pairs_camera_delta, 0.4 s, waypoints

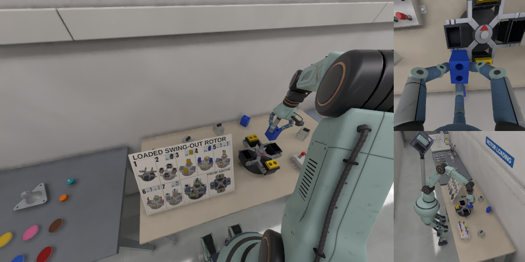R 403 -16 679, 0 68 73, -94 -25 22, 37, tips 0 -27 146, 23 13 146, -22 13 146. Base. Camera 683, 0 -69 -73

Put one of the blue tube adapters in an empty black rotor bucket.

position x=+23 y=+39 z=-24 rotation rx=-0.5 ry=-3.2 rz=-3.1 grip=-15 thumb thumb_x=+0 thumb_y=+6 thumb_z=-2 index index_x=-7 index_y=-6 index_z=-3 middle middle_x=+6 middle_y=-3 middle_z=-2 | base forward=+0 left=+0 turn_left=+0.0
